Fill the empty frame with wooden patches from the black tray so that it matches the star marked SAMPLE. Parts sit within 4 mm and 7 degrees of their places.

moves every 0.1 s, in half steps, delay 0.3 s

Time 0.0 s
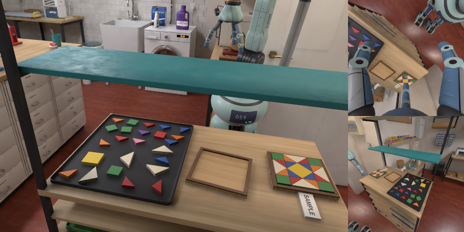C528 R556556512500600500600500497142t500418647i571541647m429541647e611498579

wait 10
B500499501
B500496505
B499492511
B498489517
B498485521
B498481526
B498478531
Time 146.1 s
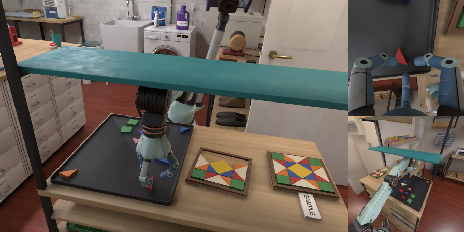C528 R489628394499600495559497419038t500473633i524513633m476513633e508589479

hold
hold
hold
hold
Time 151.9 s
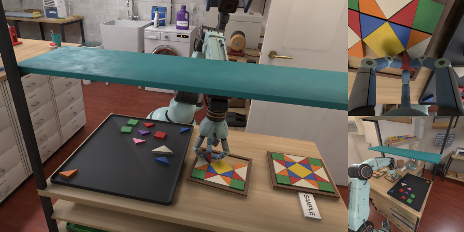C528 R535631426496600500418496557019t500482632i515508633m485508633e538552512

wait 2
Rt500502499i495497497m505499498
Rt500501500i499500500m501500500
Rt500498500i502501500m498501500
Rt500495500i504502500m496502500
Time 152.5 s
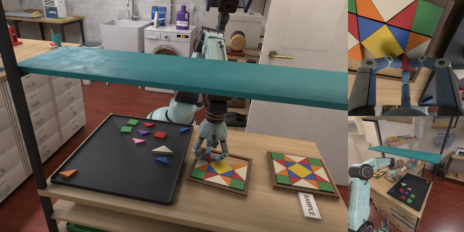C528 R535632425496600500418497557019t500482632i515508633m485508633e538553511

Rt500490500i509505500m491506500
Rt500492500i507505500
hold
Rt500499500
hold
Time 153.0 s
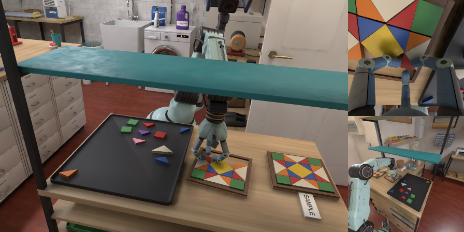C528 R535632426496600500418497557032t500475633i521511633m480511633e538553511

Rm500500499
R500496500
R500488500
R496480501500492500500
R491476501502480499500
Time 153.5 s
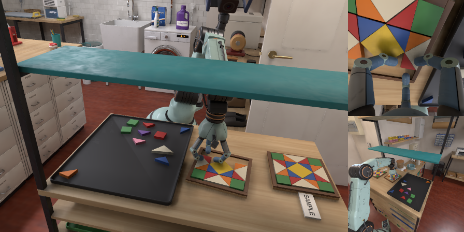C528 R535632426496600500418497557039t500473632i524514633m476513633e538553511

R483482499502466499500
R476494499503450501500
R470500498503434501500
R462500496502422499500
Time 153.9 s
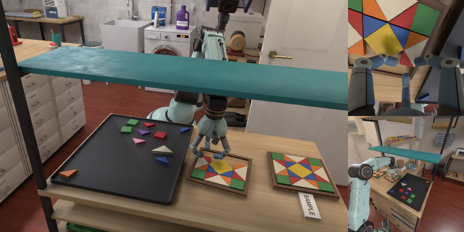C528 R533627426496600500413497548038t500473633i524514633m476513632e537552512

R459500496503414498500
R458500499503412498500
R460502497502412499500
R457504497502410499500
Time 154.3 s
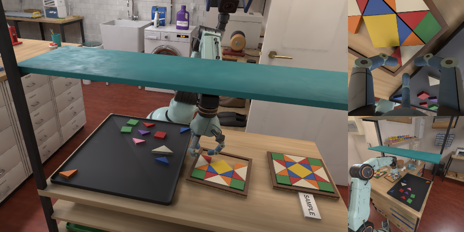C528 R526627425496600500400496499038t500473633i524514633m476513632e535552511

R457504497502410499500
R458502499502412499500
R458500499502410499500
R460500497502412499500
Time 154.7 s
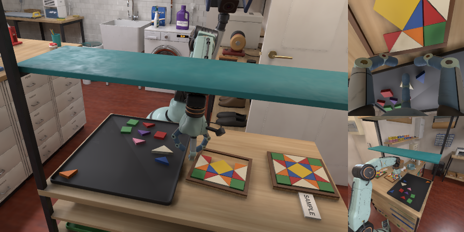C528 R517628425498600500423498437038t500473633i524514633m476513632e531553510

R457502497500410500500
R457504497500412500500
R460504497502416499500
R467502498502426499500
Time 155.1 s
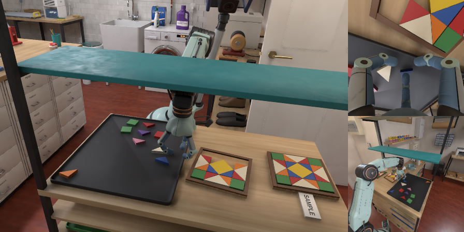C528 R508628424499600500478500402038t500473633i524514633m476513632e528553508

R473500499500442500500
R481500500500458500500
R486502500500470500500
R490504499500480500500
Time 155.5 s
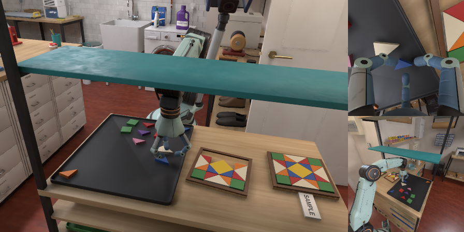C528 R500628424500600500536500407038t500473633i524514633m476513632e525554506

R494502499500488500500
hold
hold
hold
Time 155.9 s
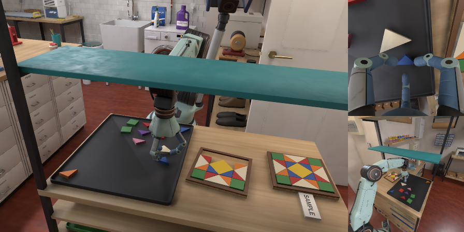C528 R497629424500600500555500416038t500473633i524514633m476513632e524555506

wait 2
R501512502t500505500i495497499m504498500
R501524502
R502524499i495497500m504498500
R502518499t500503500i496498500m504498500
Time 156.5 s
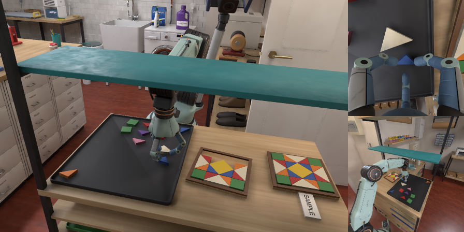C528 R497629424500600500556500417037t500474633i523513633m477513632e524555506

R500512500t500503500i496498500m504498500
R500508500t500503500i496497500m504498500
R500504500t500503500i496497500m504498500
Rt500504500i496498500m504498500
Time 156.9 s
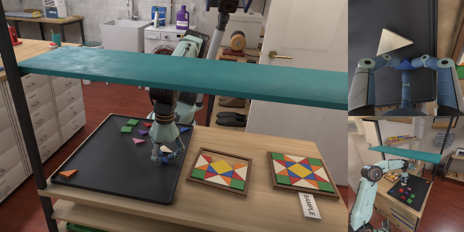C528 R497634424500600500556500417025t500479633i517510633m482510632e524555505

Rt500504500i498499500m502499500
Rt500500499i498499499m501499499
R500492500t500502498i495497497m504497497
R500484500t500504496i493496494m507496495
R500476500t500505497i492496495
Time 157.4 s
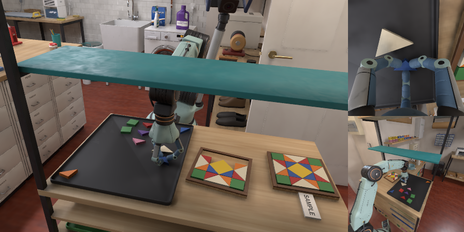C528 R497634424500600500556500417019t500482633i514508633m485509633e524555505

R504472499m508496495
R519480500500506500500
R538490496500514500500
R562496496500520500500
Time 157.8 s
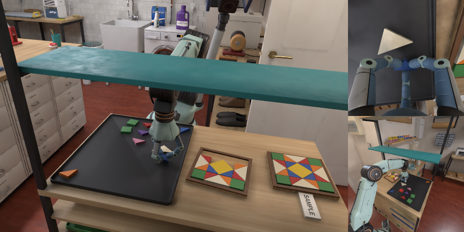C528 R498630424500600500556500417019t500482632i514508633m485509632e524555506

R580496495500528500500
R600496496500534500500
R615496494499540498500
R624496493499542498500
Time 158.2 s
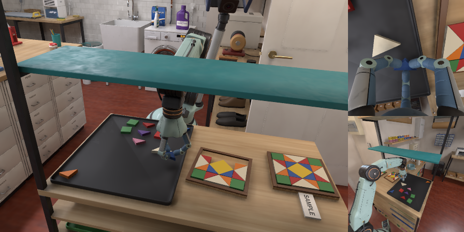C528 R508628423500600500545500411019t500482632i514507633m485509632e529554507

R620496493502542499500
R609498495502538499500
R590502496499530498500
R567506497499524498500
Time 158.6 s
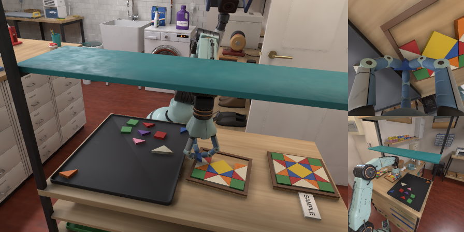C528 R533627422499600500517500401019t500482632i514507633m485509632e537555508

R548510497499518498500
R529510497
R512506500502504499500
R503502501
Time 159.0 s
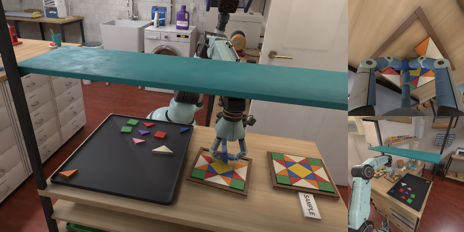C528 R551628420499600500495500400019t500482632i514507633m485509632e542557506

hold
R500500500
hold
hold
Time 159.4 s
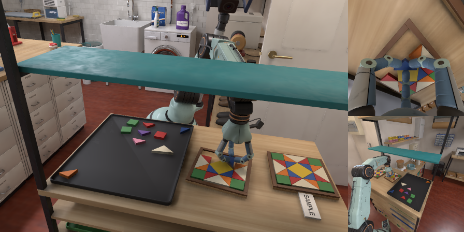C528 R554629420500600500492500400019t500482632i514507633m485509632e543558506

R500500500498500501500
R502502499496500505500
R502504499495502508500
R502506499
R500508500
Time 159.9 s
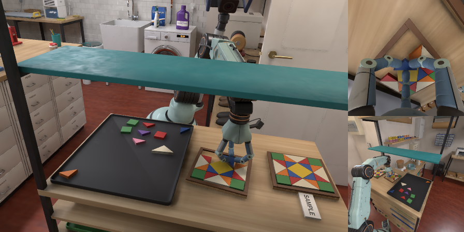C528 R554629420499600499492499400019t500482632i514507633m485509632e543557506

R500510500
R501508497
R501506494
R502504492
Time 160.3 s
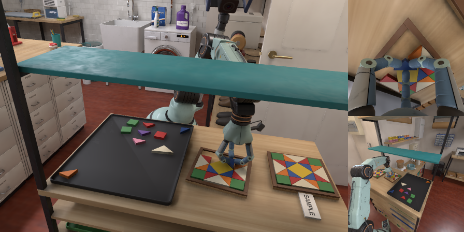C528 R554631420496600498491498400019t500482632i514507633m485509632e543557506

hold
R501500497
hold
hold
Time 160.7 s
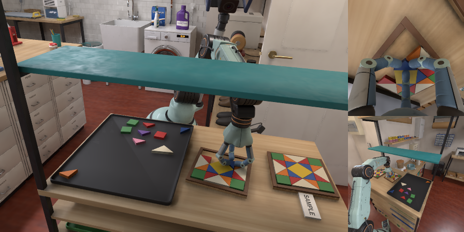C528 R554632419496600498491498400019t500482632i514507633m485509632e544558505

Rt500503498i494497496m506497497
Rt500501499i498499499m502499499
Rt500499500i501501500m499501500
Rt500497500i503502500m497502500
Rt500494500i505503500m495503500
Rt500492500i509505500m493504500
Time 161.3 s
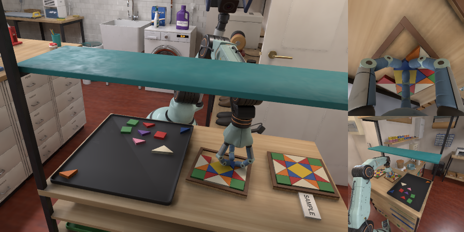C528 R554632419496600498491498400019t500482632i514507633m485509633e544558505

hold
Ri505503500m496502500
hold
hold
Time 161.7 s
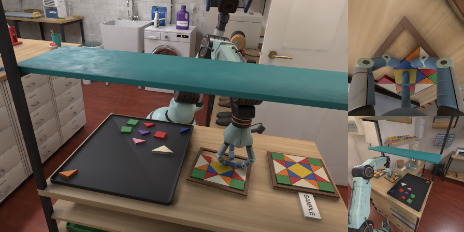C528 R554632419496600498491498400032t500475632i520511633m479512632e544558505

R500498500
R500490500
R499482503
R490480514
R479482530500504500500
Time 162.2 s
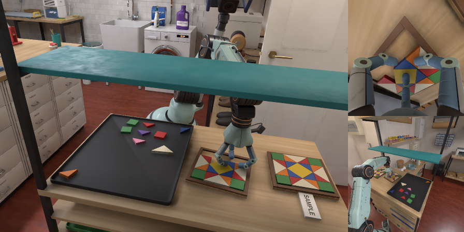C528 R554631419496600498491498400038t500473632i524513633m476513633e544558505

R465482549502506499500
R453482564501508497500
R443484581501510497500
R434486593502512499500
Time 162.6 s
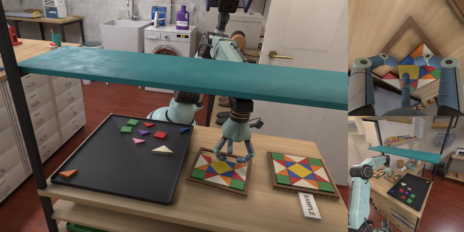C528 R551627423496600498489498401038t500473632i524513633m476513633e542553512

R432490597502514499500
R430496598502514499500
R430500598503512501500
R432502597504512499500
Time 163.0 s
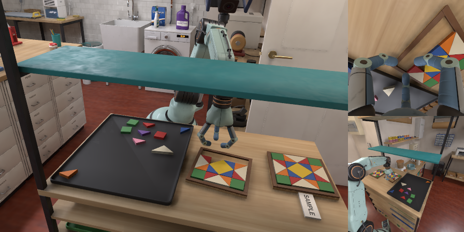C528 R538624441498600498482498402038t500473632i524513633m476513633e539543530

R439510585502512499500
R448518570503510501500
R460520555503506501500
R471518540503504501500
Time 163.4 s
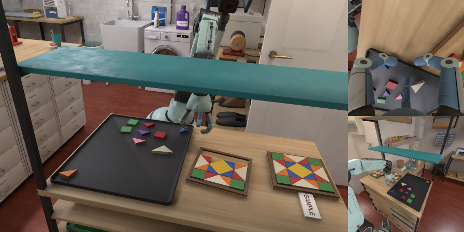C528 R524624463500600499472499404038t500473632i524513633m476513633e539538547

R484512523
R492506510501502502500
hold
hold
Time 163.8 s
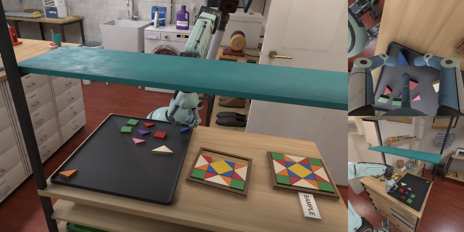C528 R516628474500600499468500405038t500473632i524513633m476513633e541538553

hold
hold
hold
R498514501t500506500i495498500m504498500
R498524501
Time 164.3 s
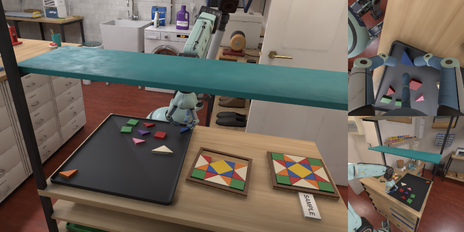C528 R516629474500600500468500405038t500473632i524513633m476513633e541538553

R500524500t500505500i495498500m504498500
R500520500t500503500i495497500m504498500
R500514500t500502500i495497500m504498500
R500508500t500503500i495497500m504498500
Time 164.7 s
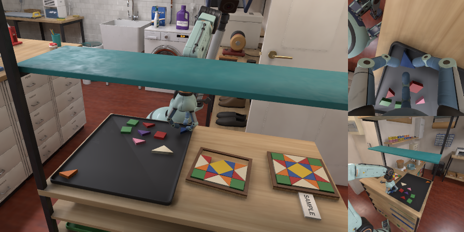C528 R516632474500600500468500405029t500478632i519511633m480511633e540538552

R500504500t500503500i495497500m504497500
Rt500504500i495497500m504497500
Rt500500499i498499498m502499499
R500500500t500502498i496497496m504498497
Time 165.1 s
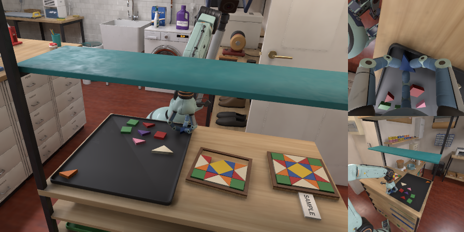C528 R516634475500600500468500405020t500481633i514508634m484509633e540538551

R500494500t500503497i494496495m506497495
R500484500t500504497
R500474500t500505497i493497496m507497495
R502470496
R508464483502502499500
